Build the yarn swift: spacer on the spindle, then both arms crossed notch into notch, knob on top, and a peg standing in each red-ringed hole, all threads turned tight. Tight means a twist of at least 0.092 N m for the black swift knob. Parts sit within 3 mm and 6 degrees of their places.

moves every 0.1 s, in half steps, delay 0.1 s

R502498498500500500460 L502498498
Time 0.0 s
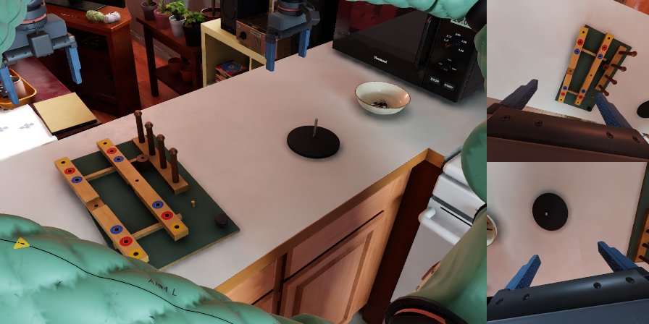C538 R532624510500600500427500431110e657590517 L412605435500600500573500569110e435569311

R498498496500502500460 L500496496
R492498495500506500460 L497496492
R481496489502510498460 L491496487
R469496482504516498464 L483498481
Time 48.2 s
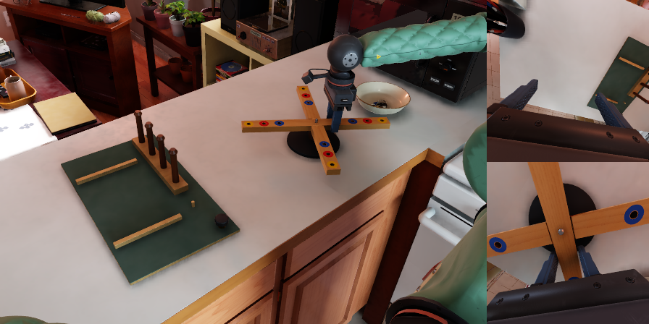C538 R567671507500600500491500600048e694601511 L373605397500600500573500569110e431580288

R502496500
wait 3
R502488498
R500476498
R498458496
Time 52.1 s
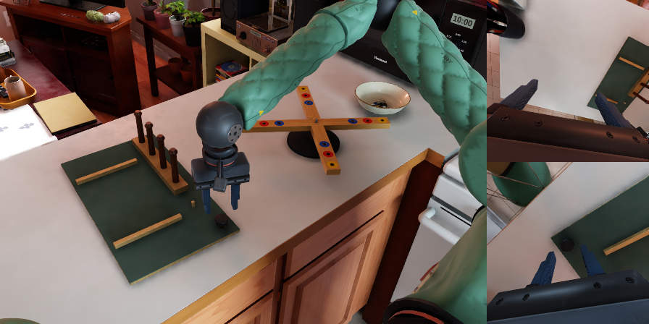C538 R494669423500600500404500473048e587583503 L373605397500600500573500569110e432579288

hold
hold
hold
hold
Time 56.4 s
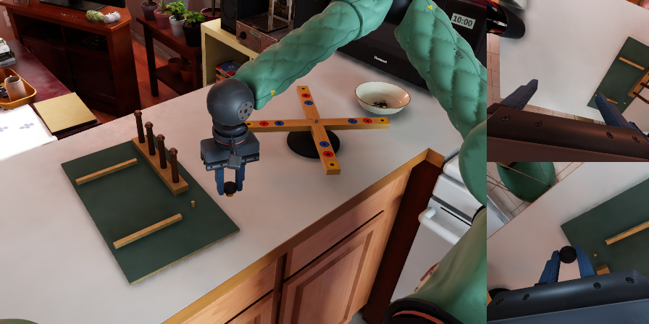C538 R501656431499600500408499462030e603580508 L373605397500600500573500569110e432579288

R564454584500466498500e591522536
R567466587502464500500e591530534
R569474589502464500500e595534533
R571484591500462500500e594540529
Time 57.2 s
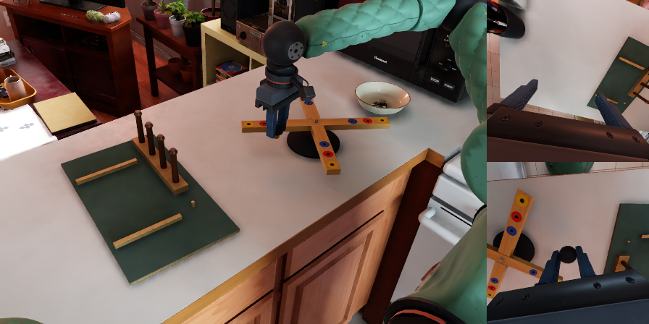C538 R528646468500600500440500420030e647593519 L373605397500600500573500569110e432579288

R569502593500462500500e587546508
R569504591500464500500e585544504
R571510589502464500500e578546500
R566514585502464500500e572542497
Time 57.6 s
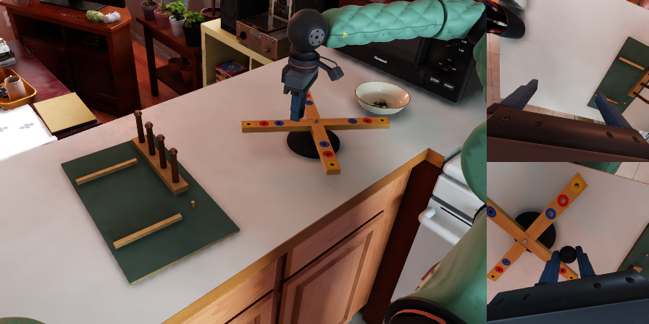C538 R542647487500600499463499407030e667602519 L373605397500600500573500569110e432580288

R560518580500468500500e562540496
R551522568500472500500e550536496
R538526549502480500500
R526526530502486500500
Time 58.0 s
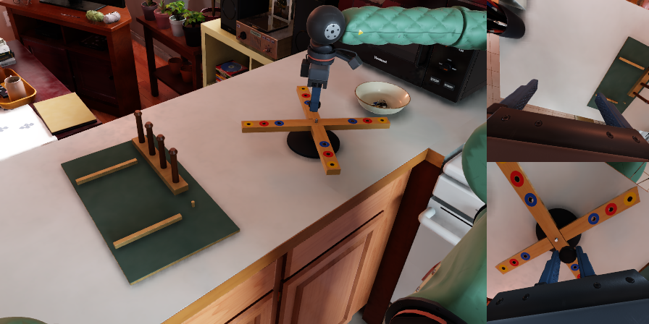C538 R555652504500600500486500401030e680609518 L373604397500600500573500569110e432579288

R515520515
R506512504
hold
hold
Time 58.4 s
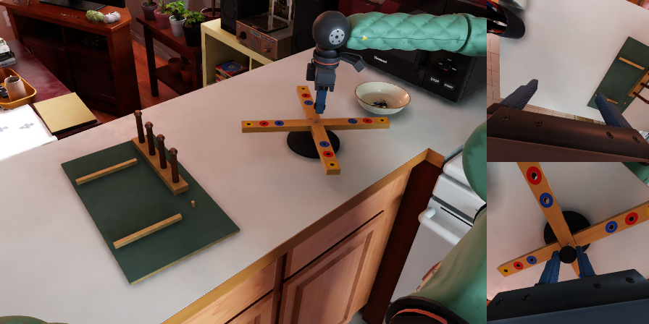C538 R556656506500600500489500401030e682611517 L373605397500600500573500569110e432579288

hold
hold
R502498500
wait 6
R500502500
R500508500
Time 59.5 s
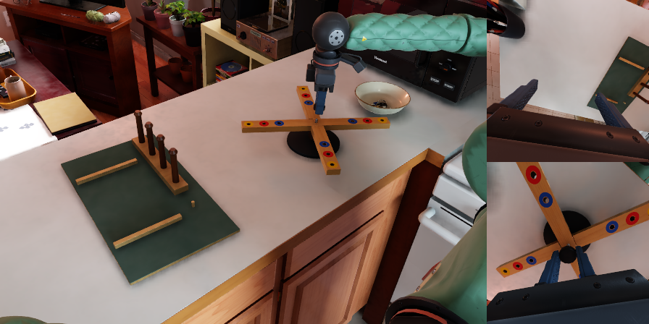C538 R556656506500600500489500401030e682611517 L373605397500600500573500569110e432579288

R500514498
R500514498
R500512498
R502508498
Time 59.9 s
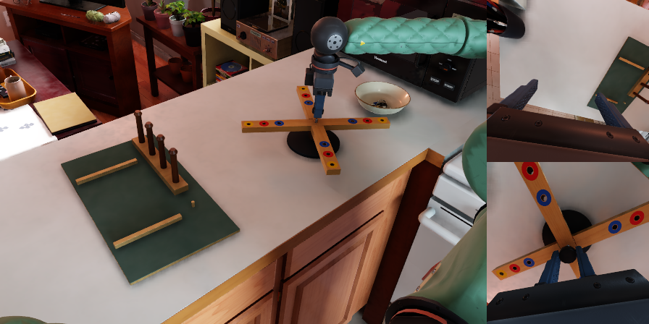C538 R556660506500600500489500401030e682612518 L373605397500600500573500569110e432579288

R502508498
R502508500
R502508500
R502506500
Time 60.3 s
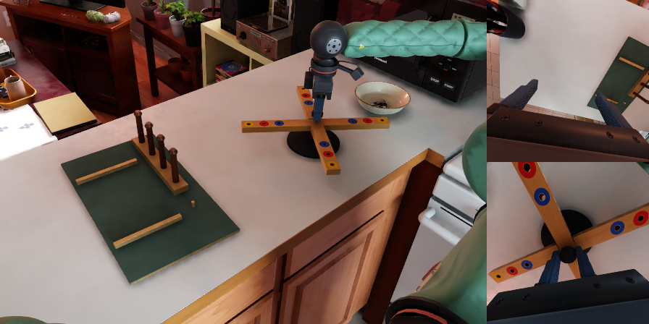C538 R556662506500600500489500401030e682613518 L373605397500600500573500569110e432579288

hold
hold
R502502498500544500504e492496503
R502502498500590500500
R502502498500612500500e490488501
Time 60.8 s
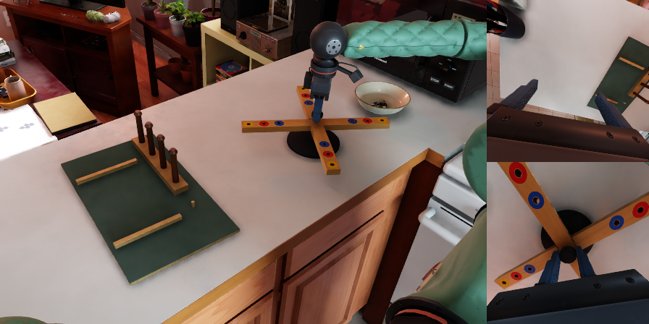C538 R556662506500600500459500409030e682612518 L373605397500600500573500569110e431580288

R502502498500616500500
R502502498500616500500
R500502498500616502500e492496503
R500502498500614502500
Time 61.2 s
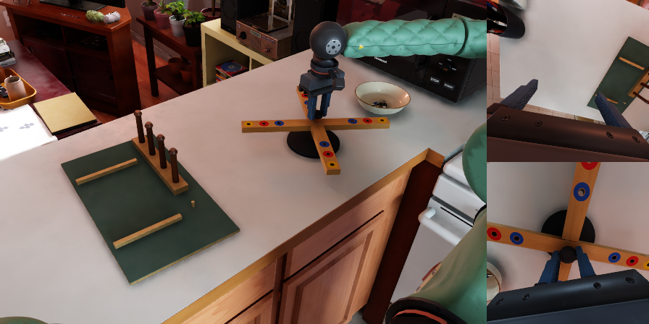C538 R556662506500600500405500468030e682611517 L373605397500600500573500569110e432580288

R500502498500614500500e488486501
R500502498500616500500
R500502498500616502500
R500504498500616502500e490492501
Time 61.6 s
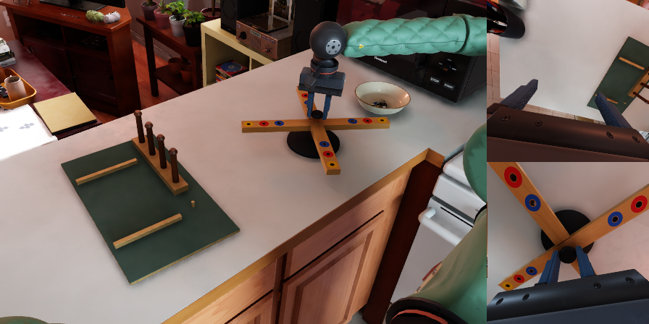C538 R556662506500600500413500548030e682609517 L373605397500600500573500569110e432580288

R500504498500614500500
R500504498500616500500e488488501
R500504500500616500500
R498504500500616500500e486488501
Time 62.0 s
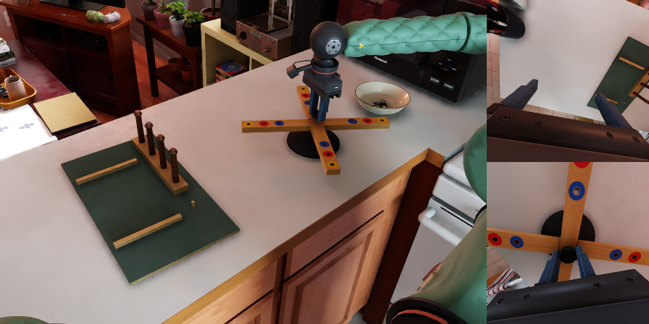C538 R556662506500600500475501597030e682606516 L373605397500600500573500569110e432580288

R500504500502618500500
R500504500502616500500
R500504500500614500500e488490501
R500504500500618500500
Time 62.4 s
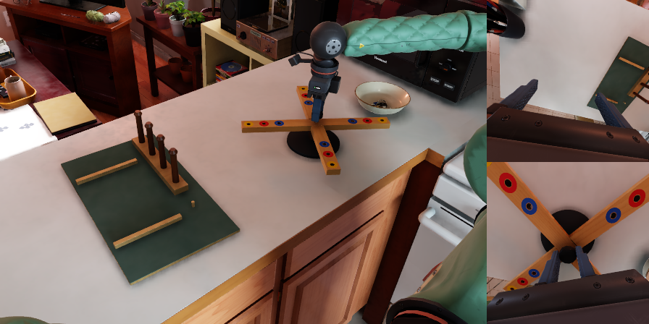C538 R556662506500600500563500578030e682604516 L373605397500600500573500569110e431580288

R500504500502616500500e488486501
R500504500500618500500
R500504500500616500500e488488501
R500504500500614500500
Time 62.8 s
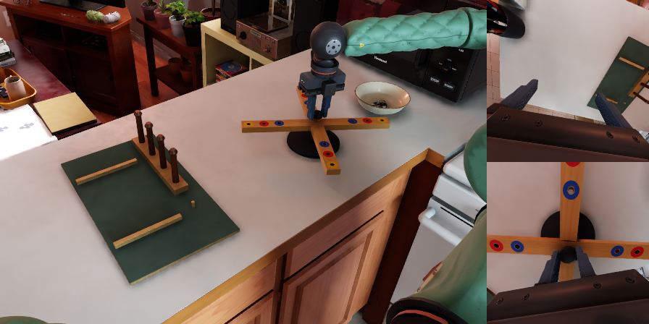C538 R556662506500600500599500516030e682602515 L373605397500600500573500569110e431580288

R500504500500616500500e486484499
R500504500500616500500
R502504500500614500500
R502504500500618500500e488484499
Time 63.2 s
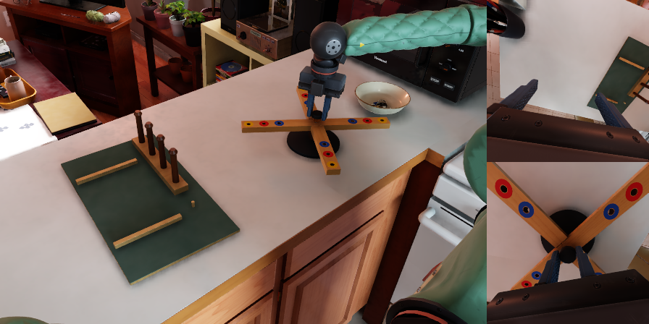C538 R556662506500600500579500439030e682599514 L373605397500600500573500569110e431580288

R502504500500610500510
R502504500500570500509
R502504500500526500500
hold
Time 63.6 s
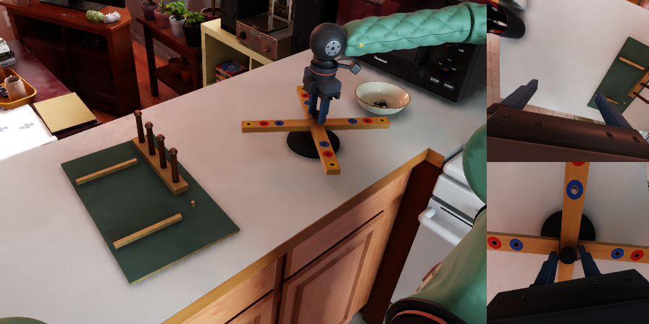C538 R556663506500600500538500407039e682597514 L372605397500600500573500569110e432580288

hold
hold
R502496498
hold
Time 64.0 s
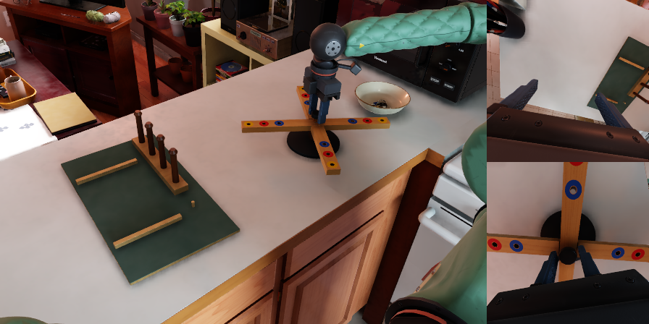C538 R556663506500600500538500408039e682597514 L373604397500600500573500569110e432580288

hold
R502498500500454500500
R502498500500408500500e486510507
R504498500500386500500
R502498498500384500500
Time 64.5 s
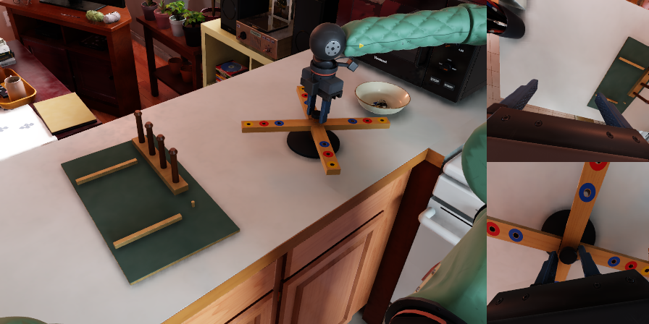C538 R556663506500600500572500431039e682599514 L373605397500600500573500569110e432580288

R502498498500384500500e489514509
R502498498500384500500
R502498498500386500500e488510507
R502498500500384500500
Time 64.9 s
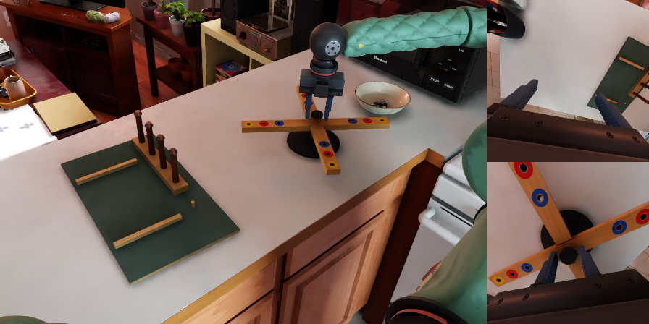C538 R556663506500600500598500517039e682602515 L373605397500600500573500569110e432579288

R502496500500384500500e490512507
R504498500500384500500
R504498498500382500500e488508505
R502498498500386500500
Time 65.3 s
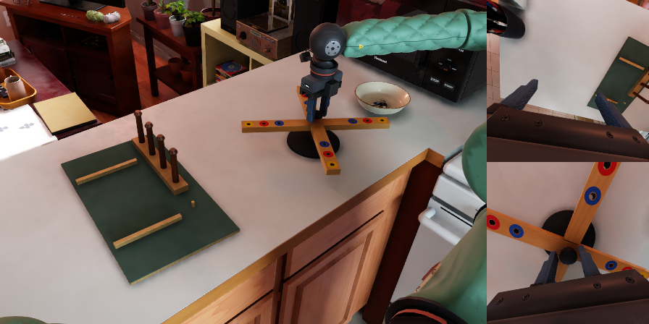C538 R556663506500600500562500579039e682604516 L373605397500600500573500569110e432580288

R502498498500386500500
R502498500500386500500e490512507
R502498500500386500500
R502498500500386500500e486506505
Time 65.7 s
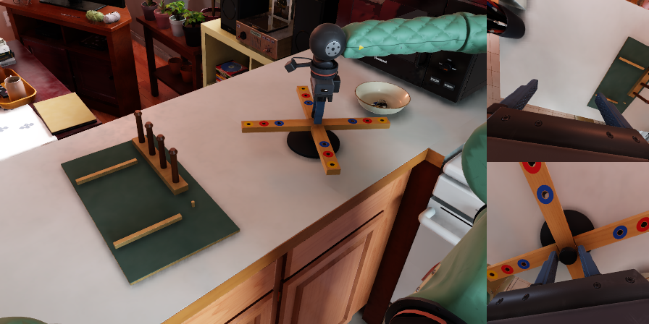C538 R556663506500600500484500599039e682607516 L373605397500600500573500569110e432580288

R502498500498384500500
R502496498498386500500
R502498498500384500500e490512507
R502498498500382500500
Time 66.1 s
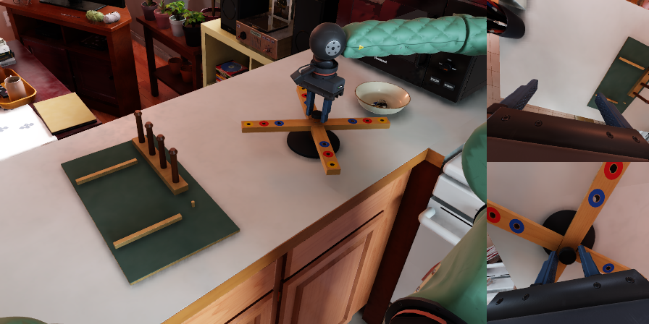C538 R556663506500600500416500554039e682609517 L373605397500600500573500569110e432580288

R502496500500384500500e488506505
R502498500500386500500
R502498498500386500500e488506505
R502498498500384500500
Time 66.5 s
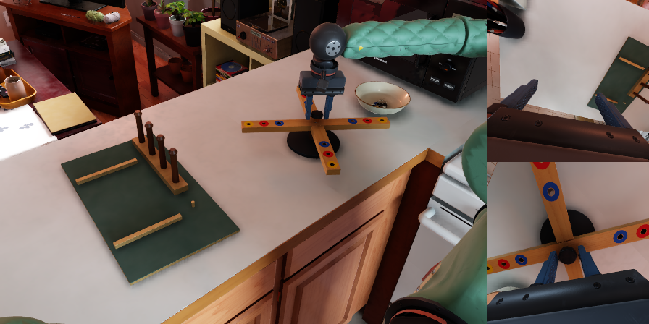C538 R556663506500600500403500474039e682611517 L373605397500600500573500569110e432580288

R502498500500384500500
R502498500500386500500e486508505
R502498500500386500500
R502496498500390500500
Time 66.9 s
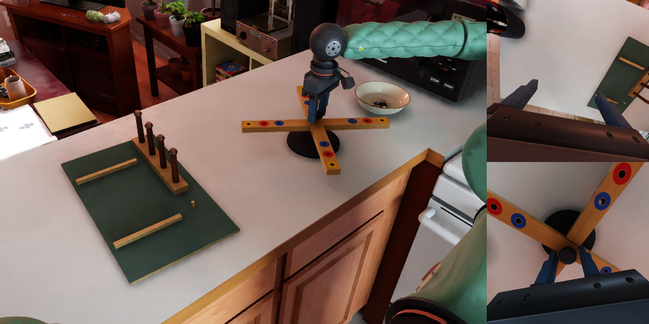C538 R556663506500600500465500406039e682613518 L373605397500600500573500569110e432580288

R502498498500432500500
R502498500500472500500
hold
R502498498500500500486
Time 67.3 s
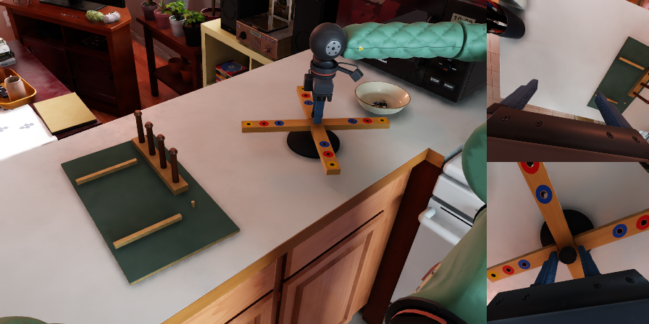C538 R556663506500600500494500400039e682614518 L373605397500600500573500569110e432580288

R502496498e490494503
hold
hold
hold
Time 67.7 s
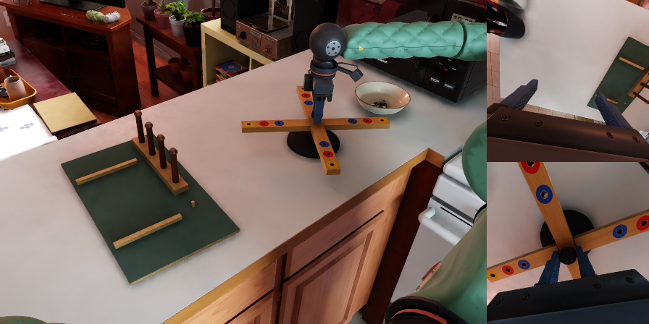C538 R556663506500600500494500400030e682613518 L373605397500600500573500569110e432579288

R502496500500500500494
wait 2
R502498500500546500500
R502498500500594500500e490496503
R502498500500614500500
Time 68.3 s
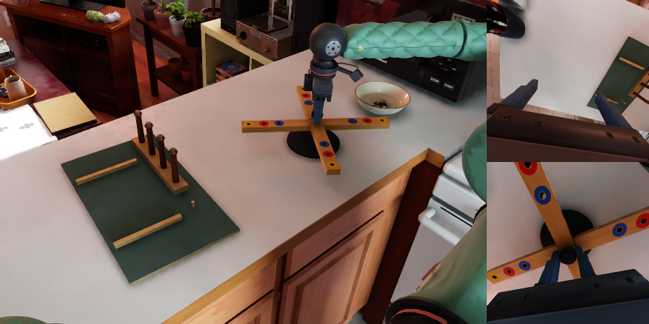C538 R556663506500600500463500407030e682613518 L373605397500600500573500569110e432579288

R502498500500614500500e490488501
R502498498500616500500
R502498498500616500500
R502498498500618500500e490490501
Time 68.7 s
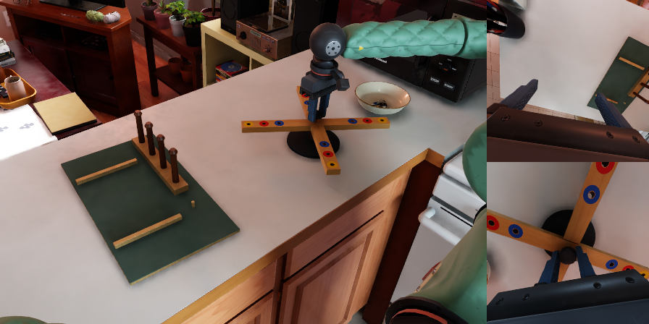C538 R556663506500600500411500454030e682611517 L373605397500600500573500569110e432579288

R502498498500616500500
R502498498500614500500e490488501
R502498498500614500500
R502498498500614500500
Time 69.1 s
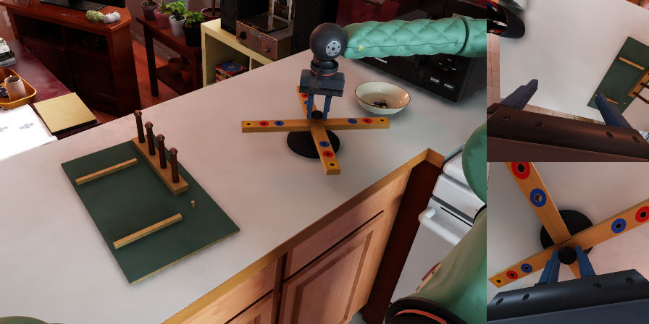C538 R556663506500600500411500545030e682609517 L373605397500600500573500569110e432579288

R502498498500616500500e488490501
R500498498500616500500
R500498498500614500500e488486501
R500498498500614500500
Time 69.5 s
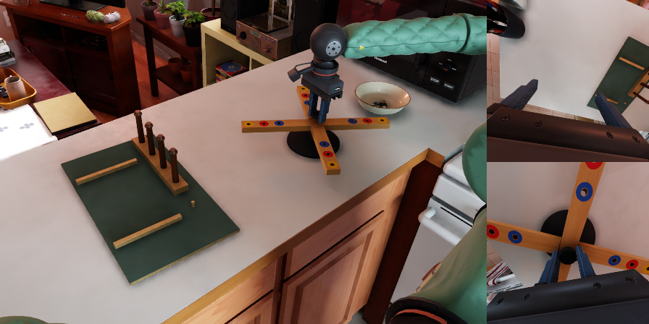C538 R556663506500600500474500597030e682607516 L373605397500600500573500569110e432580288

R500498500500614500500
R500498500500614500500e488488501
R500498500500614500500
R500498500500616500500
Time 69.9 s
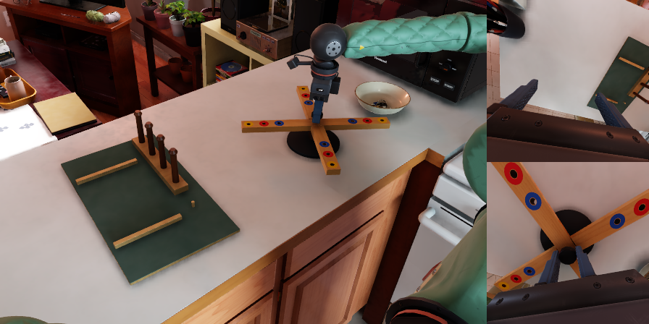C538 R556663506500600500544500590030e682604516 L373605397500600500573500569110e432580288

R500498500500618500500e488488501
R500498500500616500500
R500498500500614500500e490486501
R500498500500614500500
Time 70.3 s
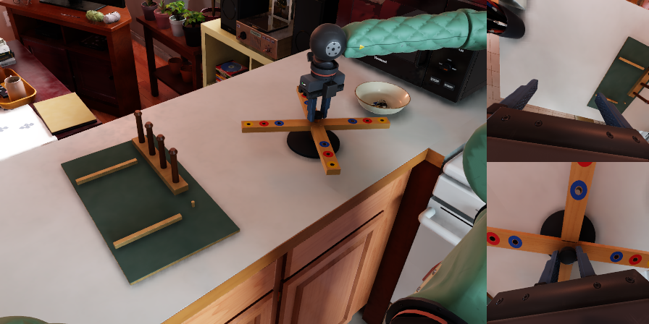C538 R556663506500600500596500526030e682602515 L373605397500600500573500569110e432580288

R500498500500614500500e488486501
R502498500500618500500
R502498500500616500500e488484499
R502498500500618500500
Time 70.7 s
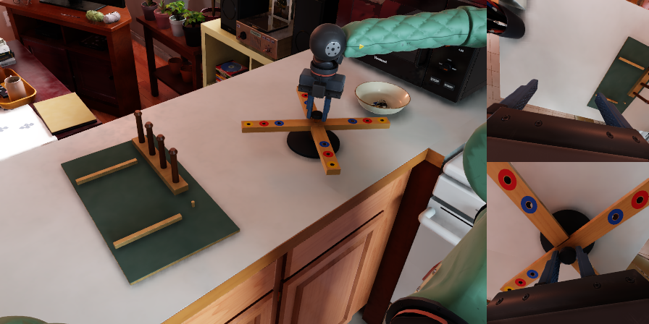C538 R556663506500600500585500447030e682599514 L373605397500600500573500569110e432580288

R502498500500608500510e488484499
R502498500500570500509
R502498500500526500500
hold
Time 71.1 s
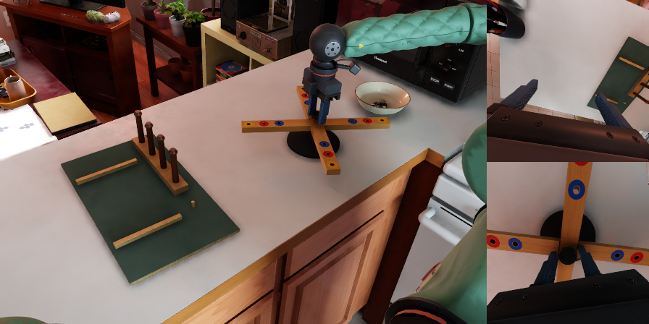C538 R556663506500600500538500408040e682597514 L373605397500600500573500569110e432580288

hold
hold
R502496498500454500500
R502496498500408500500e489514509
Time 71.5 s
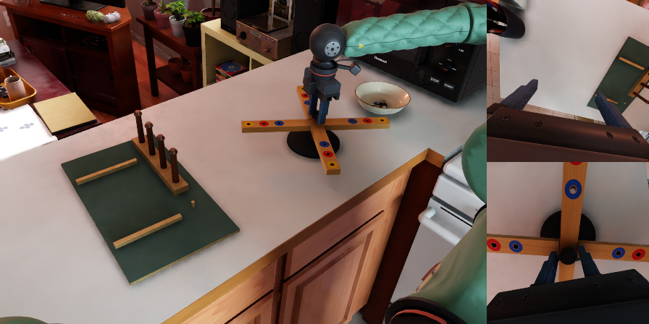C538 R556663506500600500556500417039e682598514 L373605397500600500573500569110e432580288

R502498500500386500500e486510507
R502500500500382502500
R502498500500384502500
R502496500500386500500e486510507
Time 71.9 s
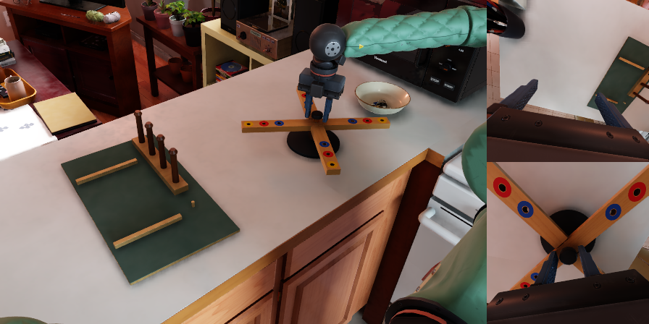C538 R556663506500600500599500485039e682601515 L373605397500600500573500569110e432580288

R502498498500384500500
R502498498500382500500
R504498498500386500500e490512507
R502498500500386500500
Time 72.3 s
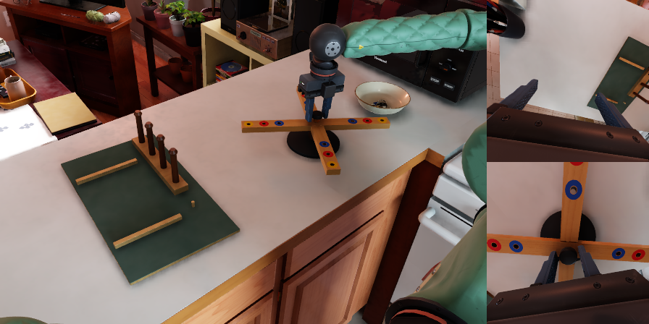C538 R556663506500600500583500556039e682604516 L373605397500600500573500569110e432580288

R502496500500384500500e488510507
R502498500500386500500
R502498498500386502500e490510505
R504498498500384502500
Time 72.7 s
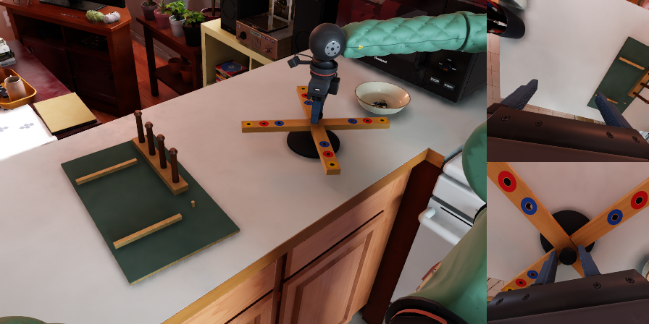C538 R556663506500600500504500600039e682606516 L373605397500600500573500569110e432580288

R502496500500384500500e486506505
R502498500500384500500
R502498498500388500500
R502498498500384500500e488512507
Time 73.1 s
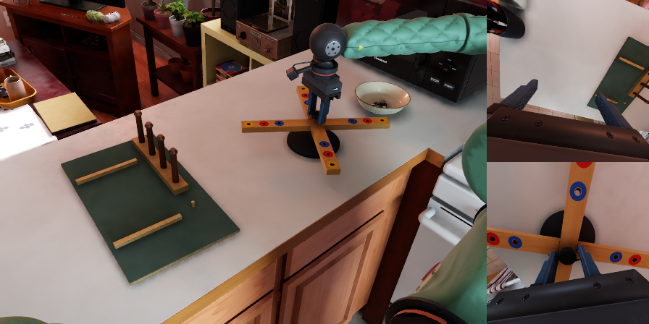C538 R556663506500600500429500571039e682608517 L373605397500600500573500569110e432580288

R502498500500384500500
R502498500500382500500e488506505
R502498498500384500500
R502496498500386500500
